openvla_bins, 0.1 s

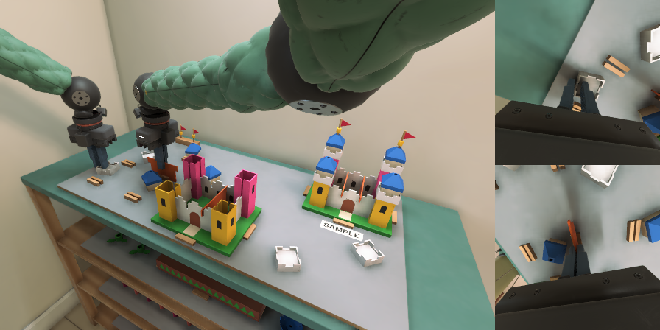R -245 -3 735, -5 86 50, 44 -43 79, 2. L -440 -4 766, -5 86 51, 99 12 -12, 14. Base. Camera 441, 5 -86 -51

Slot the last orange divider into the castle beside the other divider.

128 125 126 128 128 128 1 128 128 128 128 128 128 32 128 128 128
